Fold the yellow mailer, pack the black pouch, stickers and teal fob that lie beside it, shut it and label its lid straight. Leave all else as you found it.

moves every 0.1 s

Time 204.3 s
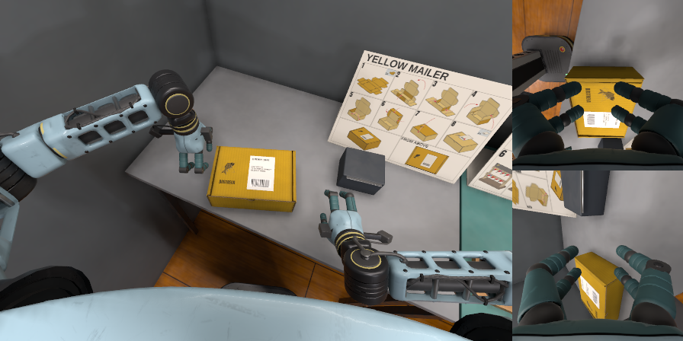C559 R548635306506561579495579439051t519466631i519533631m481533631r481467631e617577255 L461627336506600500507500600037t519527611i519474611m481474610r481526611e397572290 E506559

L469492497
L483495498500500500500
hold
hold
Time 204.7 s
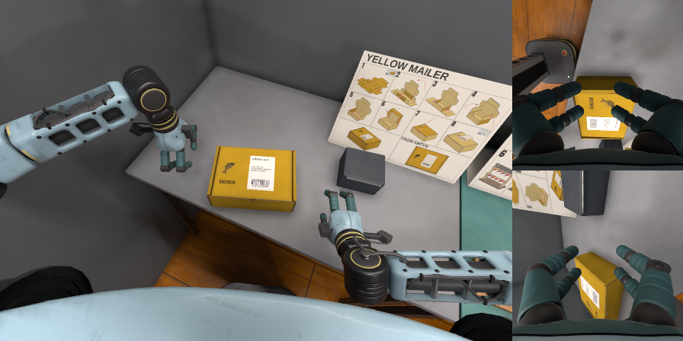C559 R548636306507561579495579439051t519466631i519533631m481533631r481467631e617578255 L453625335507600499508500600037t519527611i519474611m481474610r481526611e392570285 E506559

hold
hold
hold
hold
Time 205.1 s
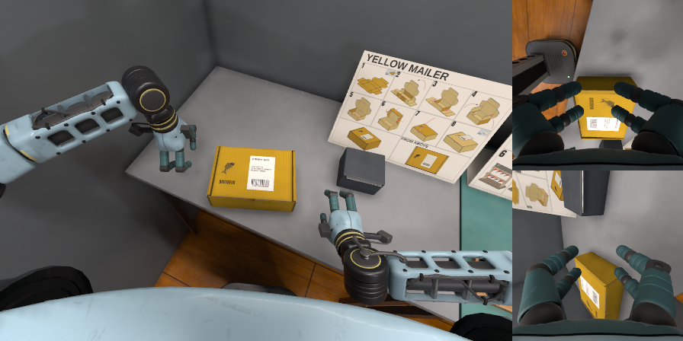C559 R548636306507561579495579439051t519466631i519533631m481533631r481467631e616578255 L453625335507600499507500600037t519527611i519474611m481474610r481526611e392569285 E506559

hold
hold
hold
hold
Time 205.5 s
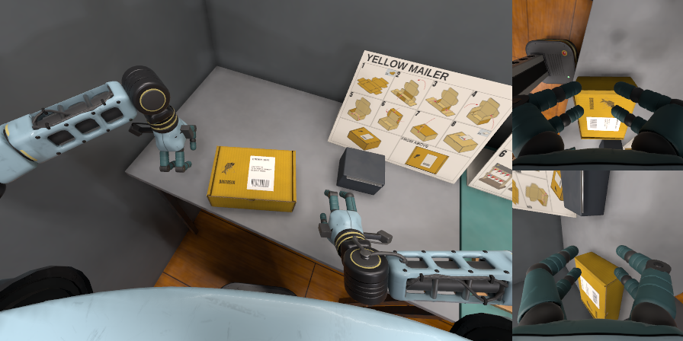C559 R548636306507561579495579439051t519466631i519533631m481533631r481467631e616577255 L453625335507600499507500600037t519527611i519474611m481474610r481526611e392569285 E506559

done
